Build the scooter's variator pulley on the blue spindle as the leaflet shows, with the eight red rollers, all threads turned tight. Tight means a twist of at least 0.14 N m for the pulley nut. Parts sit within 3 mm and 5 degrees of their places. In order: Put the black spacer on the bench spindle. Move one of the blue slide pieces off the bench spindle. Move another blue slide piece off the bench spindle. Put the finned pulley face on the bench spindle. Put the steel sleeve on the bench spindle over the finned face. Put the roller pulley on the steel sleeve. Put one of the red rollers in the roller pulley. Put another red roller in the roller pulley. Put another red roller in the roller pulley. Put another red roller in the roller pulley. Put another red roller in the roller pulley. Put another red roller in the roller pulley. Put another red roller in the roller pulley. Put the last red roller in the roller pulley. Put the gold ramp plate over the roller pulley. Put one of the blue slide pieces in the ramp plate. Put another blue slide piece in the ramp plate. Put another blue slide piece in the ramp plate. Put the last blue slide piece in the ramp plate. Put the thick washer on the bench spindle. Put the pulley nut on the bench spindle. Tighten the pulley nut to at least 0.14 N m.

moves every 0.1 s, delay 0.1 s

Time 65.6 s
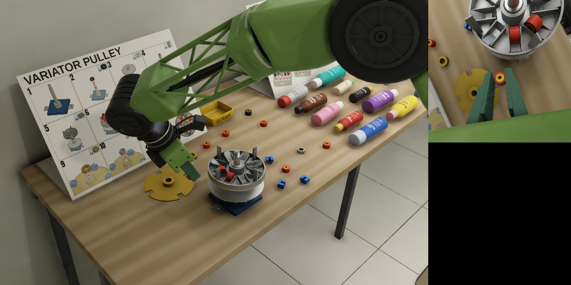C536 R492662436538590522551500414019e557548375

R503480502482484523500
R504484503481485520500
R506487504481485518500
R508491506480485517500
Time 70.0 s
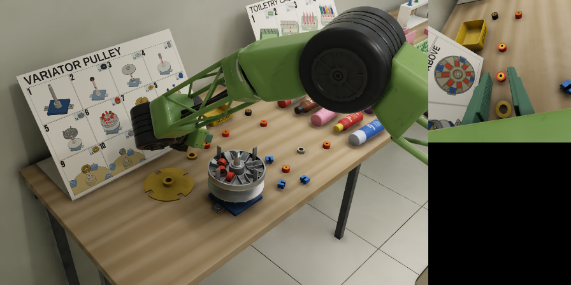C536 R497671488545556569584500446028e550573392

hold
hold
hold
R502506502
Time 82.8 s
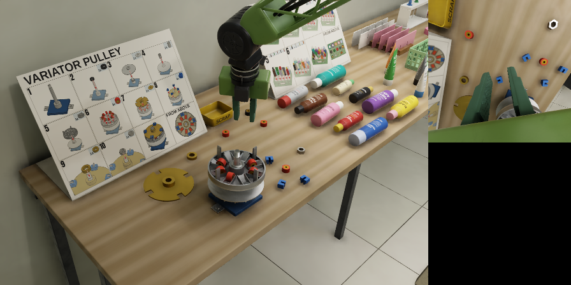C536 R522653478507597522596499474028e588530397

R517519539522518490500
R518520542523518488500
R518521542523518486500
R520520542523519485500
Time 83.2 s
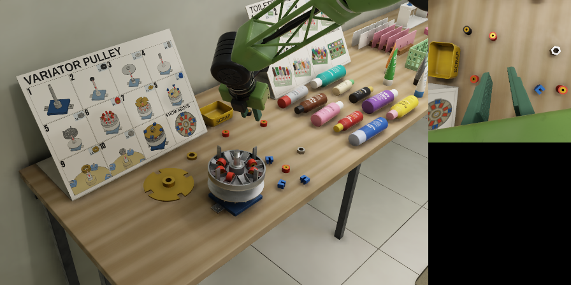C536 R529661495528584546587499450028e581541402

R519520540521518485500
R517520534517515486500
R514518525511511489500
R510516515506506493500
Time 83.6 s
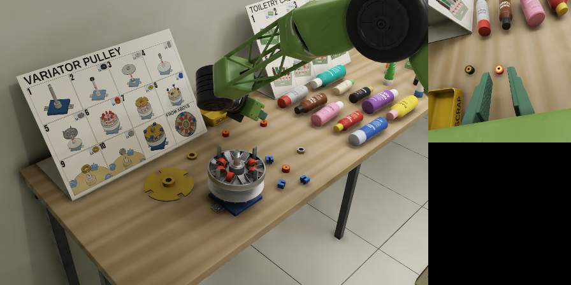C536 R536669511556561556571500430028e571564411

R506511507
hold
R501502500
hold
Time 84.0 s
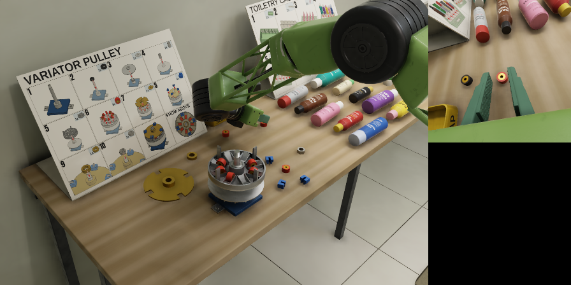C536 R539673516562555556567500426028e569572415

hold
R502506502
R505511504
R505513505
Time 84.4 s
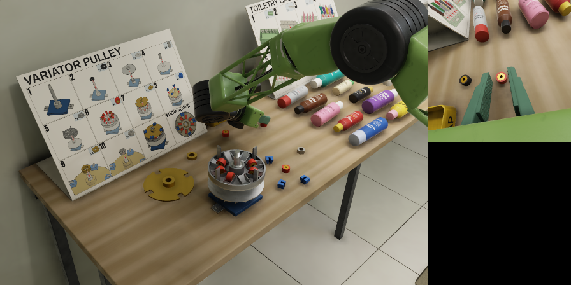C536 R540675516562555556567500426028e569573415

R504509503500500500482
R502505501
hold
hold
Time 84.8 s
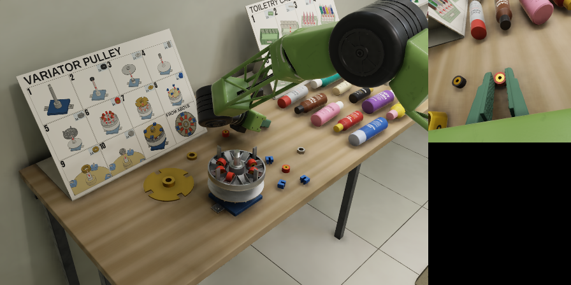C536 R541679517562555556567500426019e569575417

hold
hold
R499499500
R499491500
R498483497499501502500
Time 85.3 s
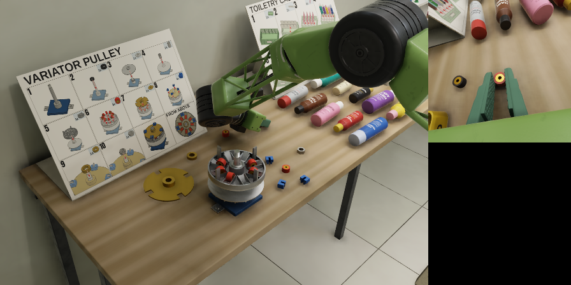C536 R541678517562555556567500426018e569575417

R494479484493503508500
R487481470487505515500
R482482458482507521500
R478484451479508526500
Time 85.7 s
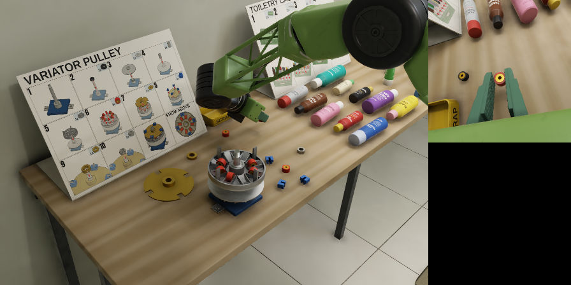C536 R537670508555570546563500423018e572565413

R477484448479508528500
R476484449480508529500
R476485451481508528500
R477484453482508527500
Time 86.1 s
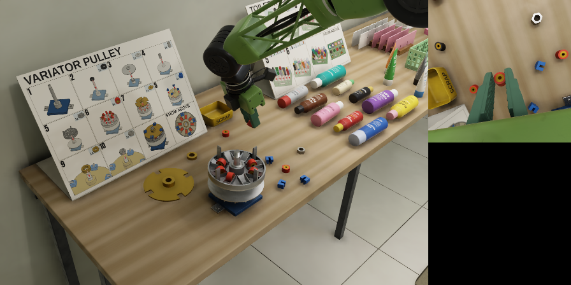C536 R528663487526595517554501416018e581546407

R478485455484508526500
R480485458485507526500
R481486461487506525500
R482486464488506523500
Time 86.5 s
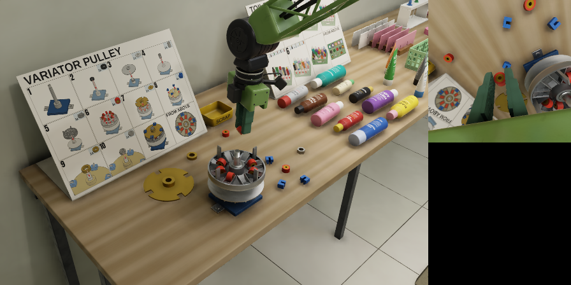C536 R518657468489599495545500411018e591532402

R483487466489506521500
R485489469490505521500
R486493470492505520500
R489499478494504515500
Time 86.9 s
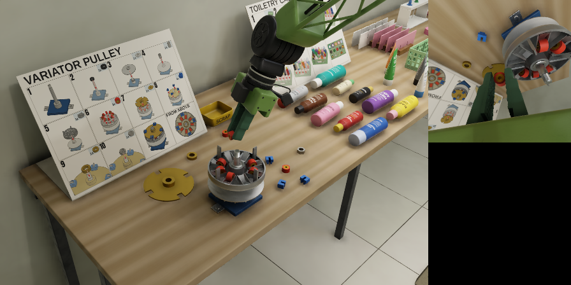C536 R511652454459590484537500407018e598524399

R494506488496502508500
R498509496498501504500
hold
R500501499500500500500
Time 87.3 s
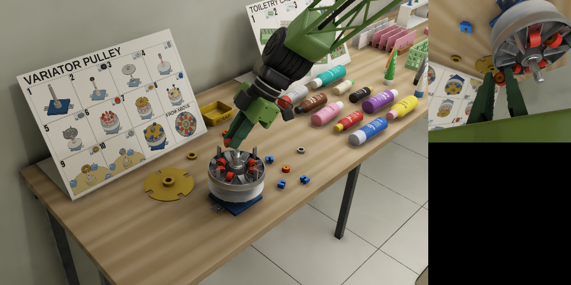C536 R509654450448584481534500406018e599523398

R500500500
hold
R500504500
R500509500
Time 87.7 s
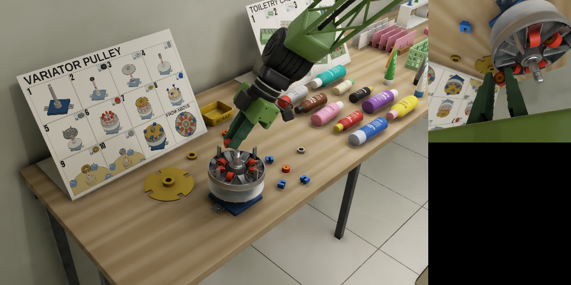C536 R509654450449584481535500406018e599523398

R500512500
R500510500500500500513
R500506500
hold
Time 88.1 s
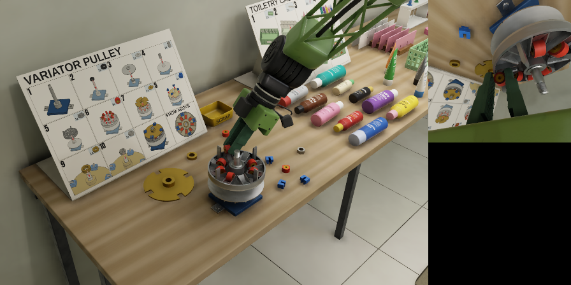C536 R509658450449584481535500406021e598525400

hold
hold
R500495500
R500486500
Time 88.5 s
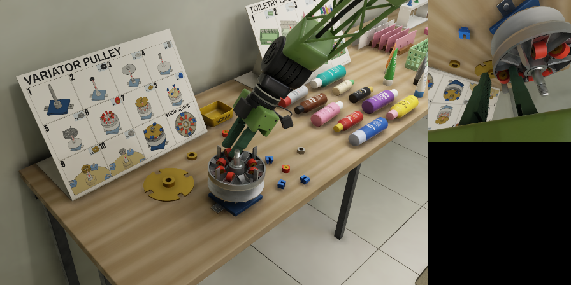C536 R509658449449584481534500406032e598525400

R500484508500502501500
R500492522499505502497
R501505537498508504500
R502515549498511506500
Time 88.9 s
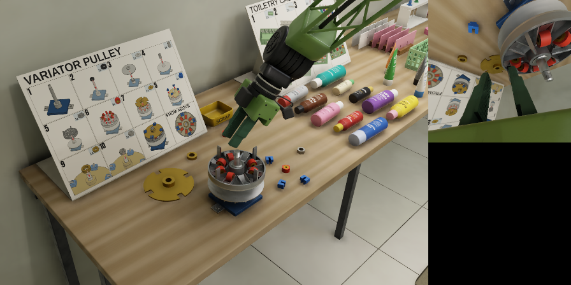C536 R509654456446583483530500405029e600524400

R503520555499512507500
R502522557499513507500
R502521556500513506500
R502521556500513506500
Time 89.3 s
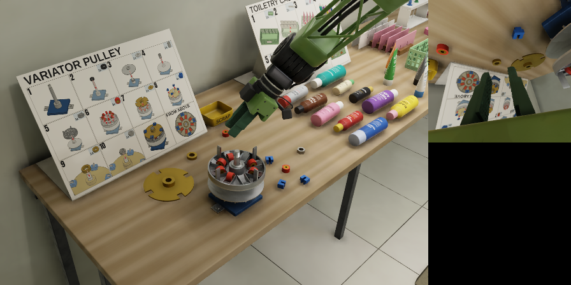C536 R510662479437577492513499401029e602534414

R501521552500512506500
R500522545500510506500
R497519531501507504500
R496516516501504502500
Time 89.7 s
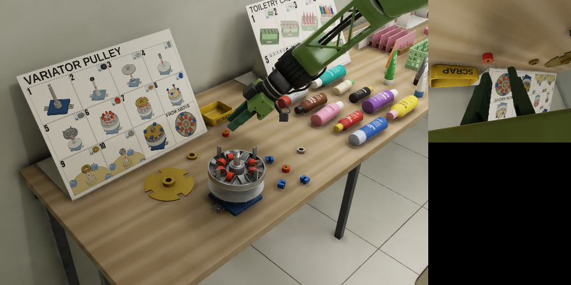C536 R510671499430572501497499400029e603547426

R497509505
R498504502
hold
hold
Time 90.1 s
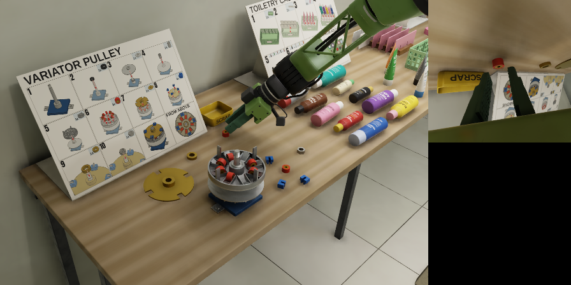C536 R509675502430571504495500400029e602552429

R500501499
R498506499
R496511500
R495512500
R496510500500500500481
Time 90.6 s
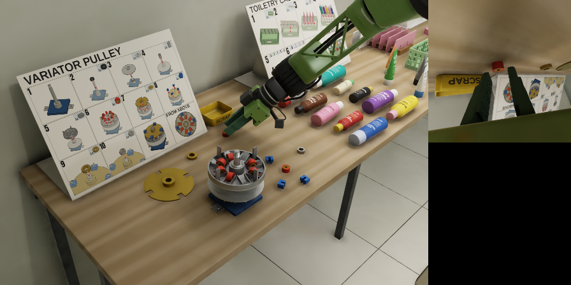C536 R508677502430571504495500400029e601553429

R498505500
hold
hold
R500499500
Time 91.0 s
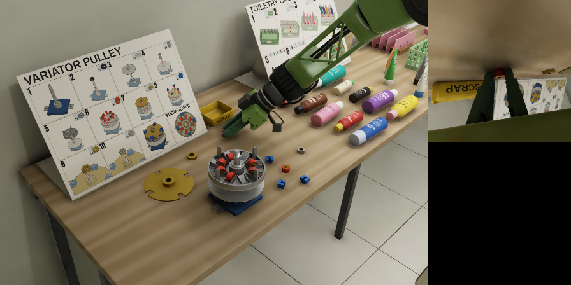C536 R507679502430571504495500400019e599555430

R500491499
R501483498500501498500
R503480491499502492500
R504483484499503486500
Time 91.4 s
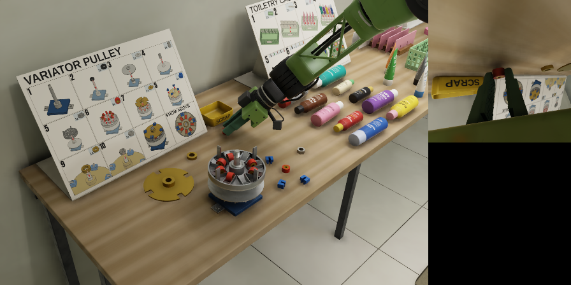C536 R507676501430572504494500400019e600553428

R504487481499504484500
R505490481499504483500
R505492482498504483500
R505492481498504483500
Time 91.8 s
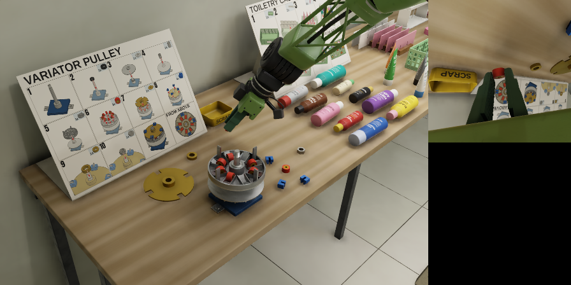C536 R509670494447585506489500401019e597544419

R506492480498504483500
R506491477497504481500
R507489476496505479500
R507489473495506476500
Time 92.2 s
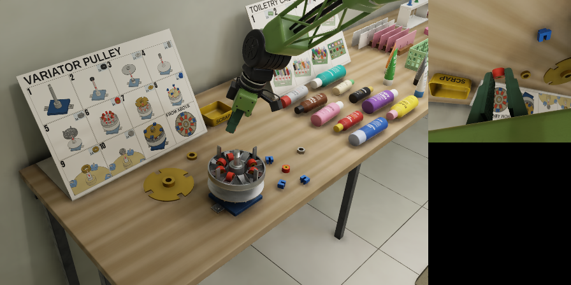C536 R512666485470595505483500401019e593539411

R509486468494507472500
R510485463492507469500
R511484462491508469500
R511483463491508469500
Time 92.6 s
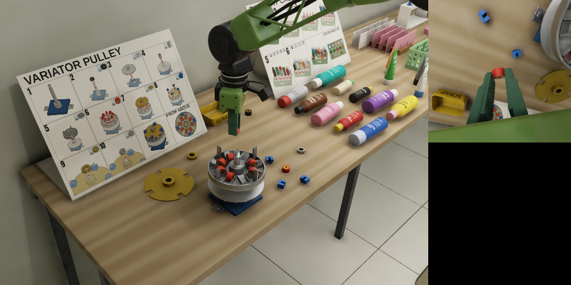C536 R515660472508600498474500403019e583541404

R510481462490507469500
R509483462488507470500
R508487466488507473500
R507493472490506478500
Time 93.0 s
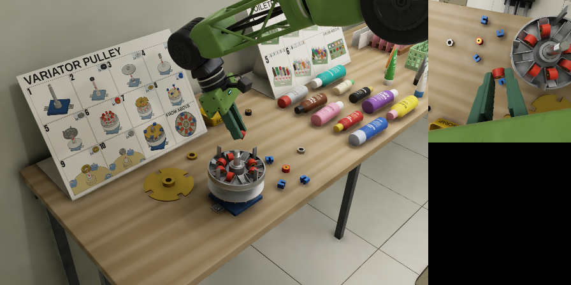C536 R520653457548586482463501407019e571552401

R504501481493504486500
R502507490496502493500
hold
R500503499
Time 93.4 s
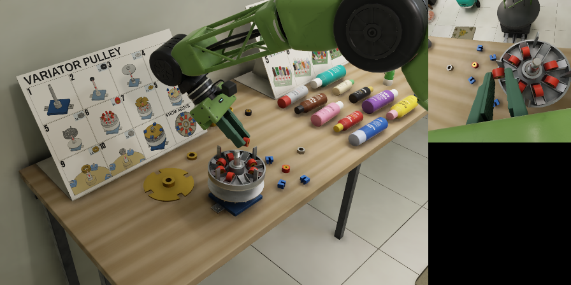C536 R522652449564571471458501409019e564561401

hold
hold
hold
hold
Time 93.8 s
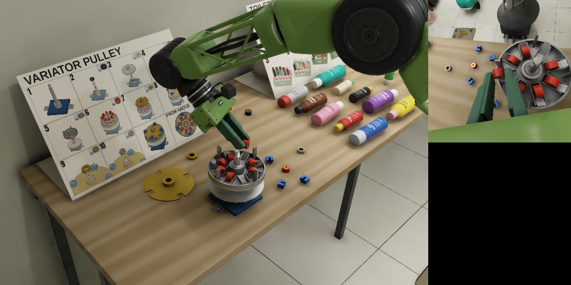C536 R522653449564571470458500409019e564562401

R500505500
R500510500
R500511500
R500508500499500500510
R500504500
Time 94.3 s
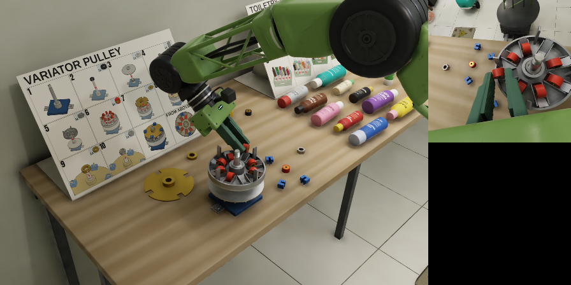C536 R522656449564571470458500409019e563563402

hold
hold
R500498500
R501491500
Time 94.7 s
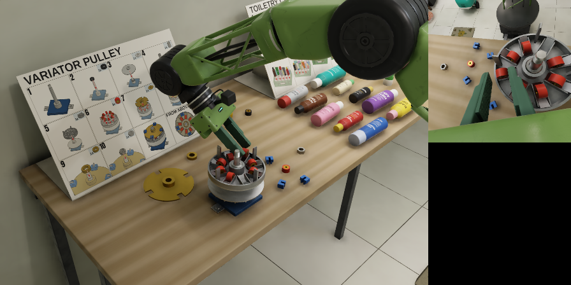C536 R522657449564570470458500409029e563564402

R503481501
R513478507500501498500
R526483515498503496500
R536501521497505494500
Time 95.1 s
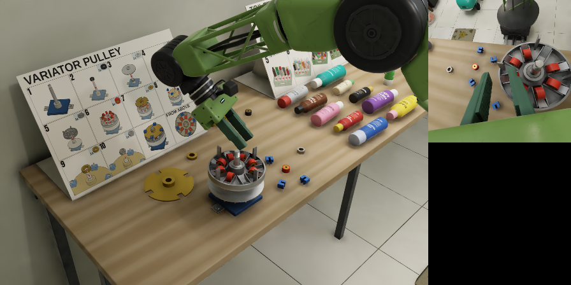C536 R524651449565570470457500410029e565560402

R539517522496506492500
R534534519495506492500
R529541516495506492500
R524541511497505494500
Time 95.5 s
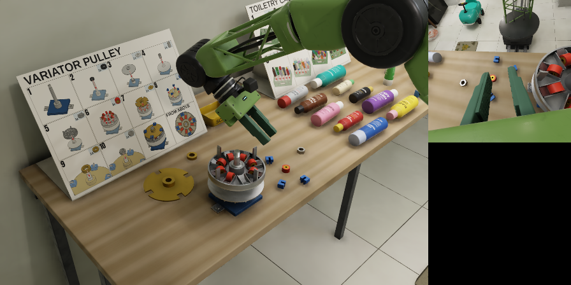C536 R539656458568561460450500413029e571565413

R519537507498503495500
R513525502
R507517500499501499500
R503506498
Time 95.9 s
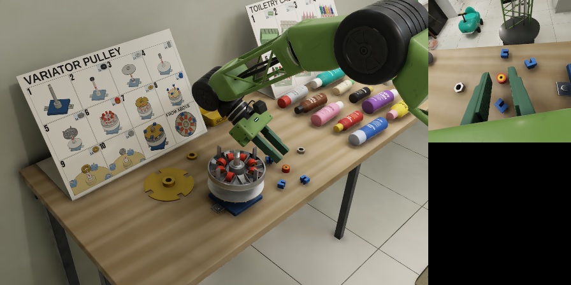C536 R548672461571554455446500416029e572576420

R501503500
hold
R500500500
R500501499
R502506498
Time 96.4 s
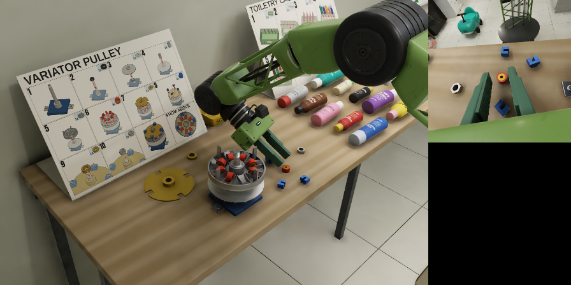C536 R548674461570554454445500416029e572577421

R504511497
R505512497
R504509498500500500481
R502505499
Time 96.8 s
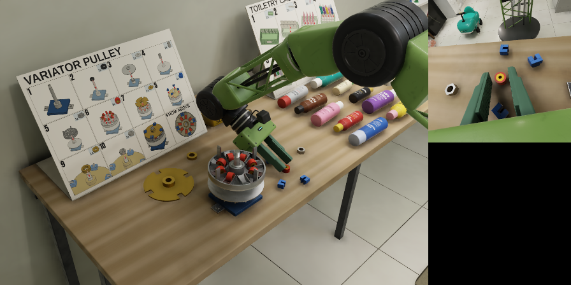C536 R550677460570554454445500416029e572577421

hold
hold
hold
hold
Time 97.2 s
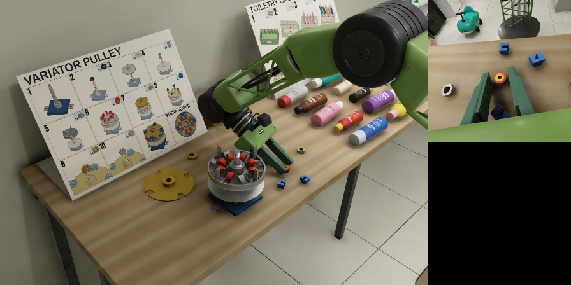C536 R550678460570554454445500416028e572578421

hold
hold
R500499500
R500491500501499501500
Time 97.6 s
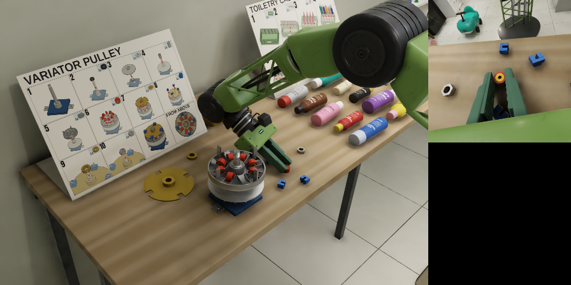C536 R550678460570554454445500416019e572578421

R499481499502498502500
R496473495505494509500
R492471492508490515500
R490469490510487520500
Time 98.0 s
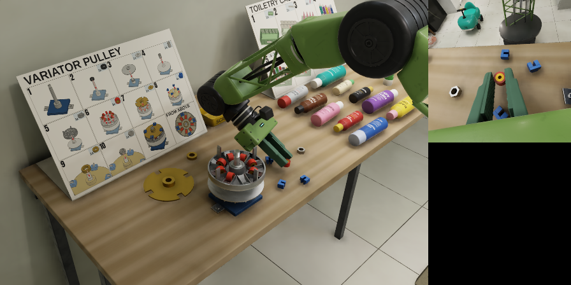C536 R550672459569559459449500414019e573569417

R489472490510486522500
R488473488509486524500
R486475487508485525500
R484477485508484527500
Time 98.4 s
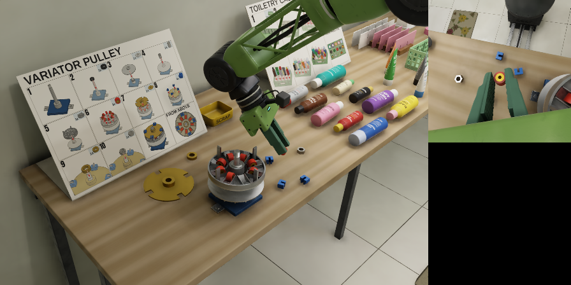C536 R545660454553583481467499406019e581541402

R480480481506483529500
R478482476504482531500
R476490475502483530500
R477495474500485528500
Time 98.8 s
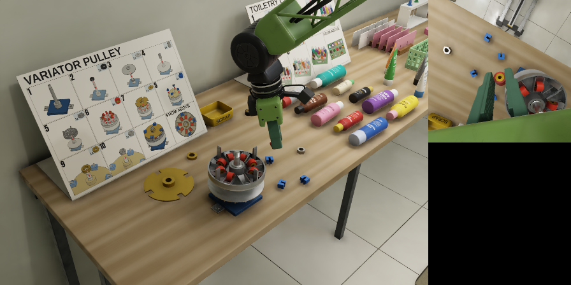C536 R537652446517599498492500400019e594518387

R478499476498486525500
R481499478498488521500
R483499480497490519500
R484500481496490517500
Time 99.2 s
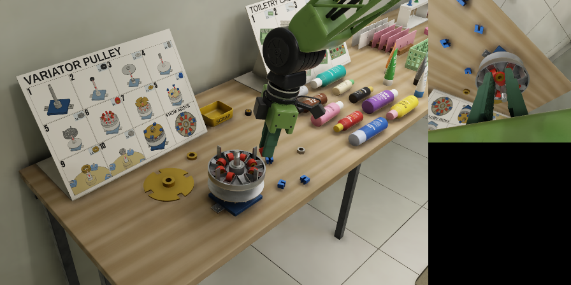C536 R528650436481598498513500401019e603509380

R485501483496490516500
R485503483495490516500
R486504483495491516500
R488507487495493513500
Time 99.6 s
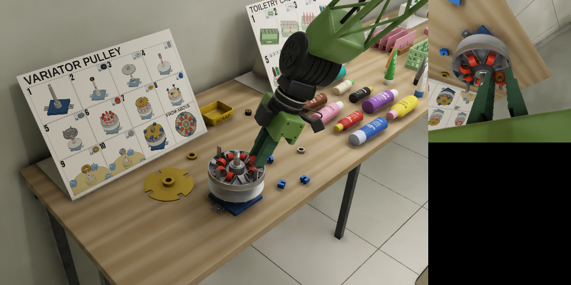C536 R522650428460591489527500404019e605508381

R492510491497495508500
R496509497
hold
hold
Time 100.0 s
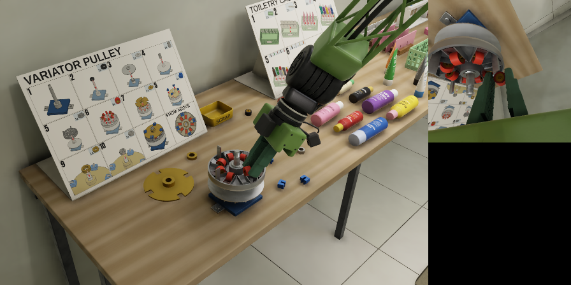C536 R518653424449584482534500406019e603511384

R500501500
R500501500500500501500
hold
hold
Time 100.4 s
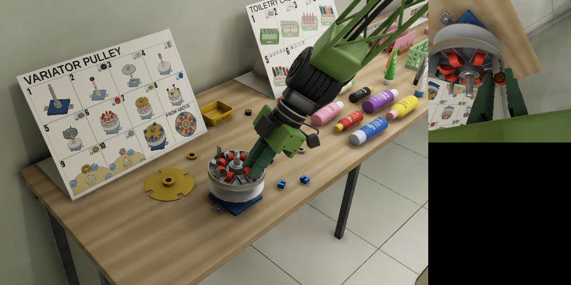C536 R518654424449584482534500406019e603511385

hold
R500505499
R500510499
R499512500
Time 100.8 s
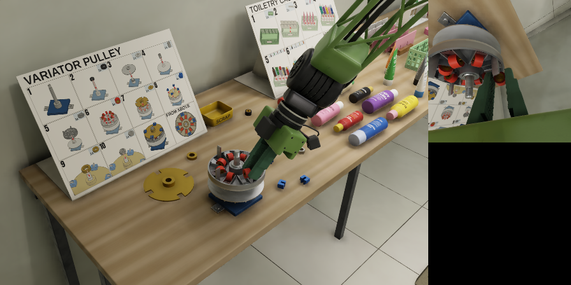C536 R518655424449584482534501406019e603511385

R500509500500500500512
R500505500
hold
hold
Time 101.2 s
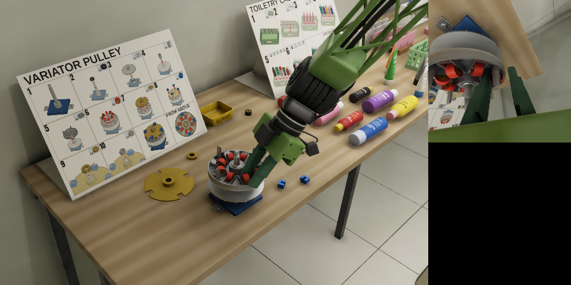C536 R518658424449584482534500406031e601513387

R500498500
R500490500
R501482500500498499500
R506481501502493495500
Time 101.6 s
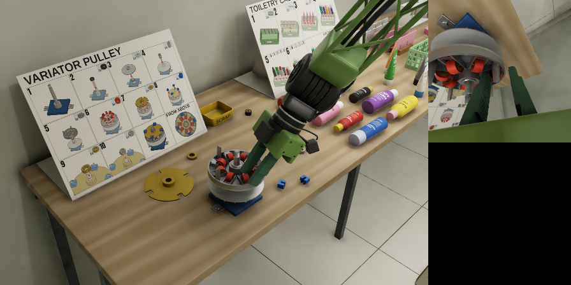C536 R518656424449584481535500406031e602513386

R510485502504487491500
R513489504506482488500
R516493505508478486500
R517497506511476485500
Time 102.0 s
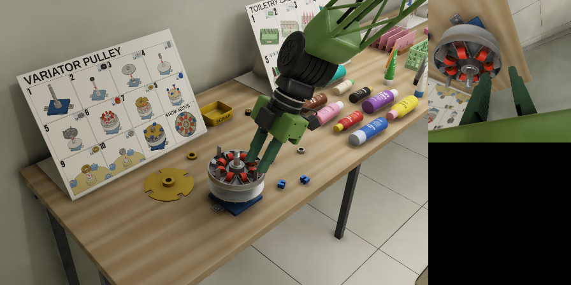C536 R523649425465591478554500416031e604510383

R518500506514473485500
R518504506516472485500
R514510505516473487500
R509514504513478491500
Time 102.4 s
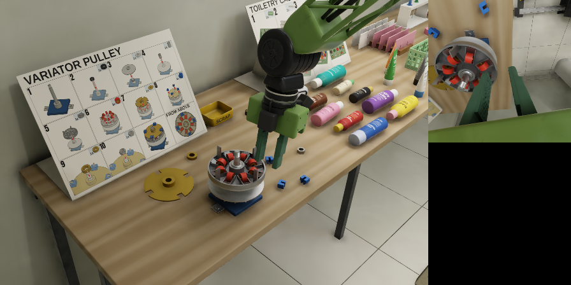C536 R530650428492599490582501443031e601509379

R505517502508487495500
R503517501504494498500
R501516500502498499500
R500512500
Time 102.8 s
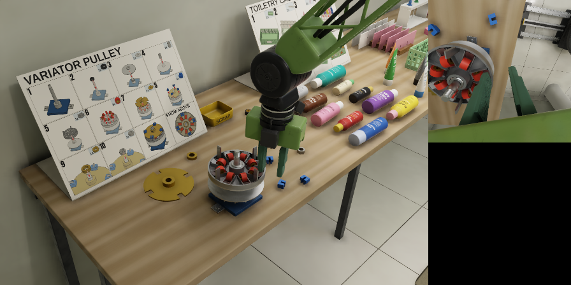C536 R532657429500600500591500458031e596511377

R498506501
R497501501
R497499501
R498500501
